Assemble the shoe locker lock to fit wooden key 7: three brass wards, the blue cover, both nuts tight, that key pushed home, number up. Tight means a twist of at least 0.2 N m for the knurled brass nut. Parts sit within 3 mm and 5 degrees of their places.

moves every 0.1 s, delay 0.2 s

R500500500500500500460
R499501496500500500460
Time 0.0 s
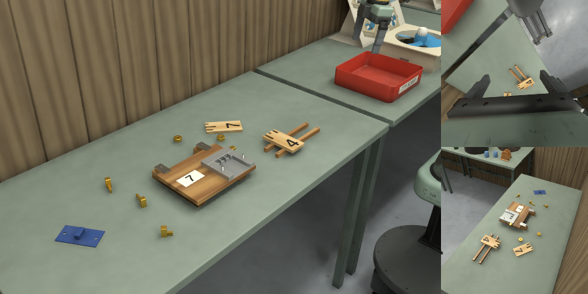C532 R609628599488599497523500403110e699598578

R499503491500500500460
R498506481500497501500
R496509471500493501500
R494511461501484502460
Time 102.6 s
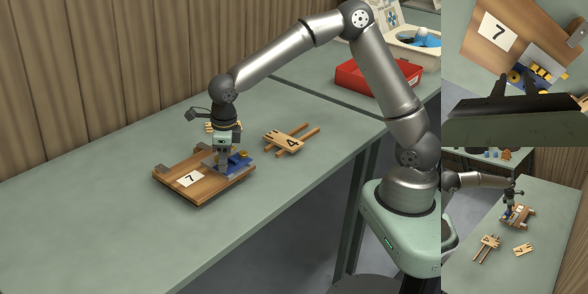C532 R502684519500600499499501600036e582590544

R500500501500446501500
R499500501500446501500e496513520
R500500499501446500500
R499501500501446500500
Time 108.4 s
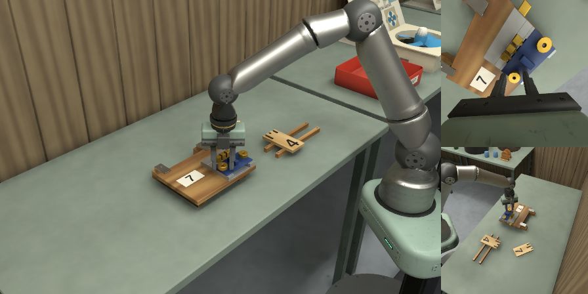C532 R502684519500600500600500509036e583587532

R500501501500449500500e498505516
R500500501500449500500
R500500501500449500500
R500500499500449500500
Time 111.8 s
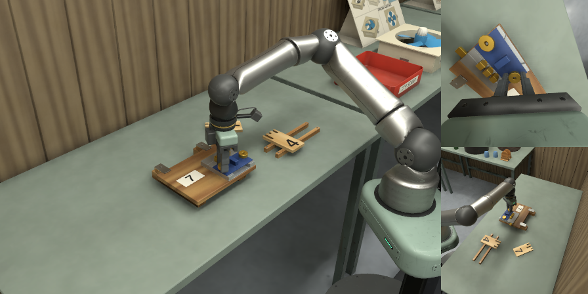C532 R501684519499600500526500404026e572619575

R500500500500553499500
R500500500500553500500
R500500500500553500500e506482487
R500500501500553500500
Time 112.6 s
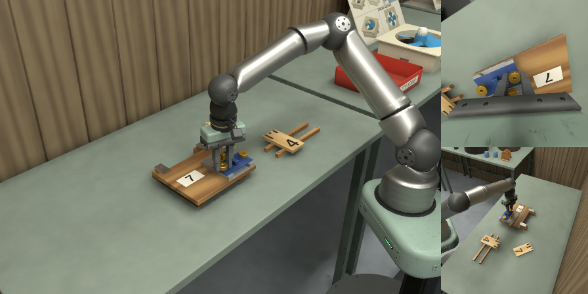C532 R501684519500600499411499455026e577605565

R501500501501553499500e505485481
R501500501501553499500
R501500501500553499500
R501500501500553499500e504488482
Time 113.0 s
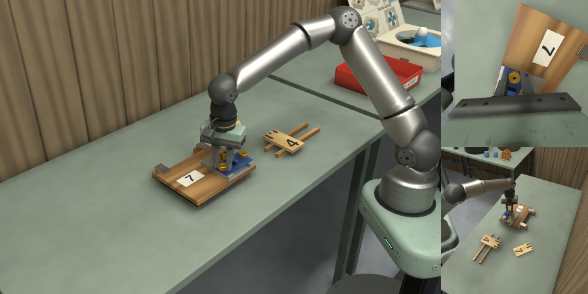C532 R501684519500600499410500543026e579598558

R501500501500553499500
R501500501500553499500
R501500500500553499500e502492483
R501500500500553499500
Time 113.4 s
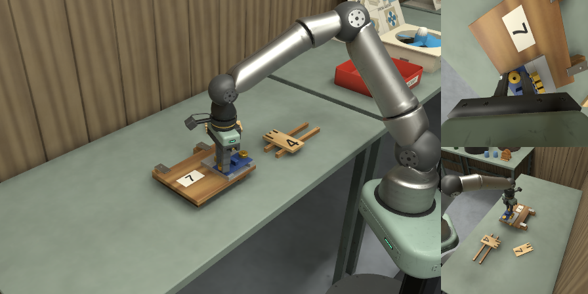C532 R501684519499600499470500595026e581593549

R501500500500553499500
R501500500500553499500e502495486
R501500500500554499500
R501500500500553499500
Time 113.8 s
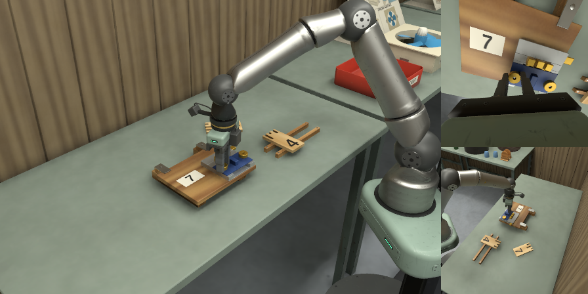C532 R501684519499600500550501587026e582589541

R501500500500553500500
R501500500500552500500e501496489
R501500500500542499500
R500500500500531499500
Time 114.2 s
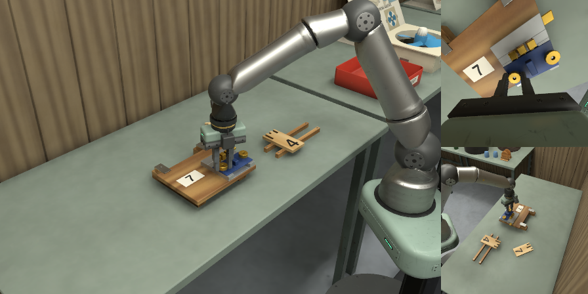C532 R501684519499600500597501524026e582587534

R501500500500517500500
hold
hold
R501500500500500500511
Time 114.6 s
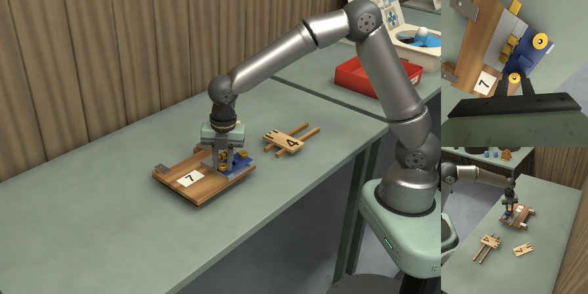C532 R501684519499600500599501485026e582586531

hold
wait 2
R500499500
R500493500
R500486502500499500500
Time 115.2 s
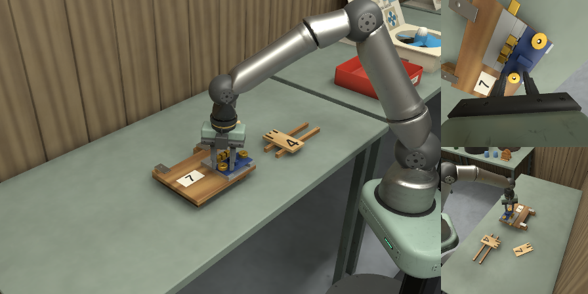C532 R502684519499600500599501485037e583586531

R501482512500495501500
R502481525500490503500
R504486537500481507500
R504493545501471511540
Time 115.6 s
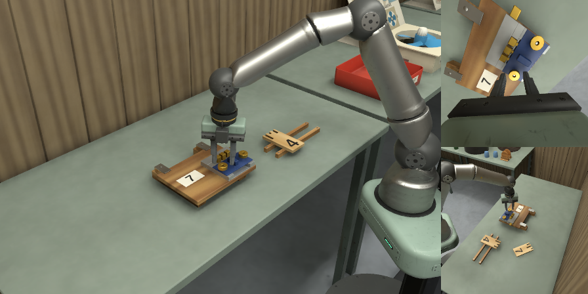C532 R502679521499600500599501489037e585585531

R504498549503466513540
R504501549505465514531e524495519
R504503549506466514500e523498521
R505504550508466514500e520500522
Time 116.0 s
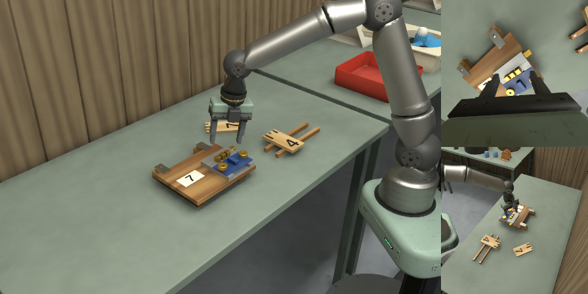C532 R504675540484599498595516528077e596581537

R504504548510467514500e519502525
R504504549511467514500
R504505549513468514500
R505506548515469514500
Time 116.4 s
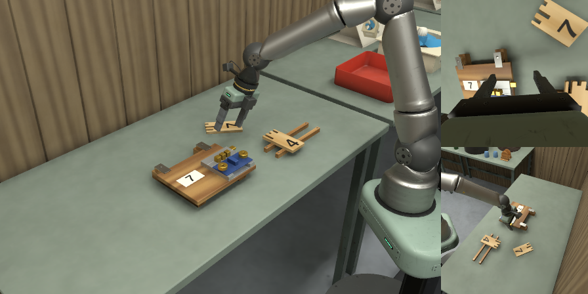C532 R505677562465593496563527573082e605581547

R505509547516469515500
R504512546516471515500
R504517539514478512500
R503520530511484509500
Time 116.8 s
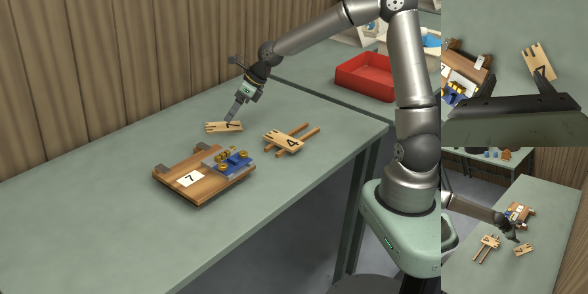C532 R507680583447585494515517597082e615587565

R501519518507491505500
R501516508
R500509501
hold
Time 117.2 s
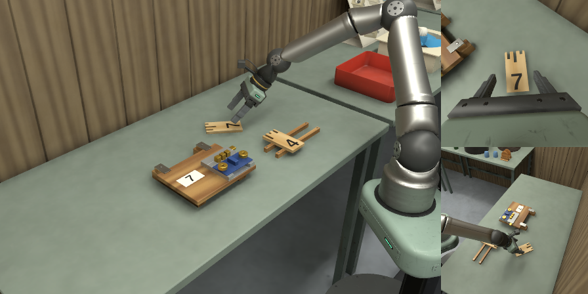C532 R509687596438578492489501599082e623599582

hold
R500500500
R500501500
R500504500
R500509500
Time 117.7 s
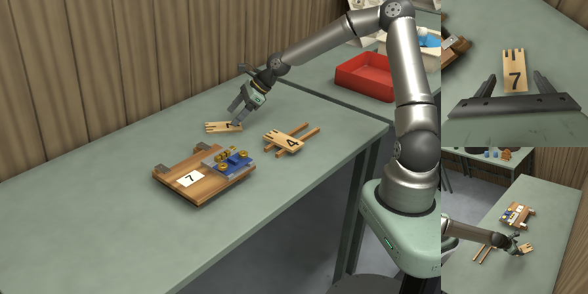C532 R509690597438578493489500599082e622600583

R500513500
R500514500
R500512500
R500509500
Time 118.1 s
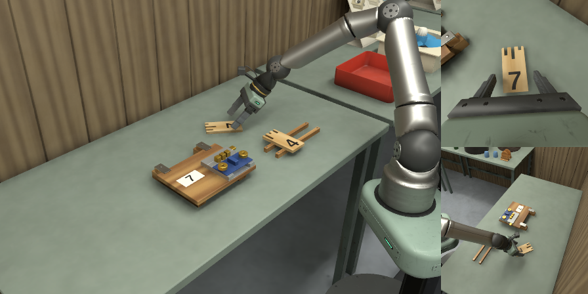C532 R509693597438578493489500599082e621601584

hold
R500501500
R500500500500500500460
R500500500500500500460
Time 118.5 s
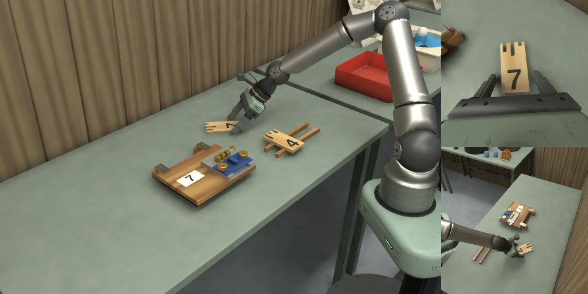C532 R509697597438578493489500599082e620603585

R500500500500500500460
R500500500500500500490
R500500501500500500490
R500500501500500500490
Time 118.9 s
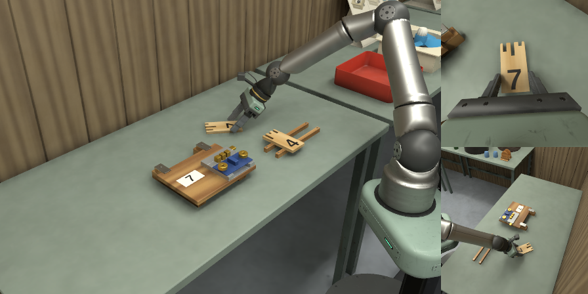C532 R509697597438578493489500599059e620603585

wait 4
R500494499
R501486498
R502477493500502500500
R503472486500504500500
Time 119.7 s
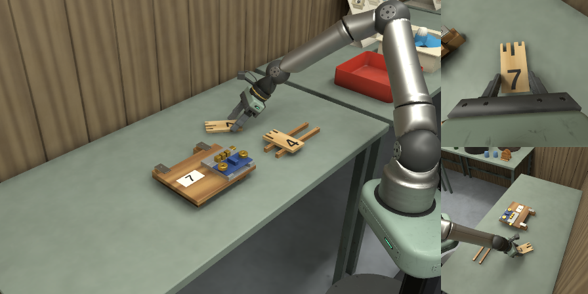C532 R509696597438578493489500599059e620602585

R505472474500507500500
R508476464500511500500
R509481457500513500500
R510487454500513500500
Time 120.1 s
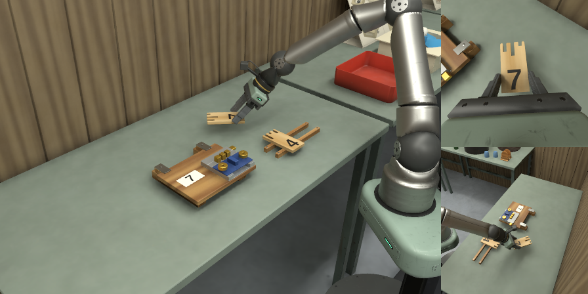C532 R511684589437578498498500600059e622593574

R511492453500514500500
R511494454500514500500
R508496463500510500500
R506498473500507500500
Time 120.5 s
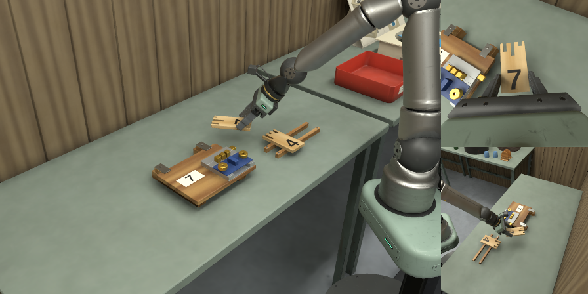C532 R515679568438578512519500598059e620578546

R505499477499507499500
R505498476500507499500
R505497477500506500500
R505498479500506500500
